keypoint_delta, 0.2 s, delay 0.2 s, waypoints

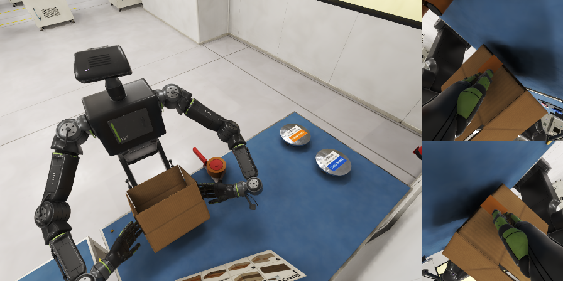R -280 878 270, 91 -6 40, -31 53 79, 29, tips 55 104 74, 27 143 97, 4 153 102, -18 145 97, -40 123 85. L -52 878 414, -79 -8 -61, 55 -52 -65, 30, tips 55 -104 74, 27 -144 97, 5 -154 102, -18 -145 98, -40 -123 85. Base. Camera 1851, -2 75 66, 100 3 0

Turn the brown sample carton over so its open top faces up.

R522545484498497497511481477t500500500i500499500m500480517r500500500l500500500 L503544472503499502515482480t500500500i500501499m500520518r500499499l500500500 B500500500
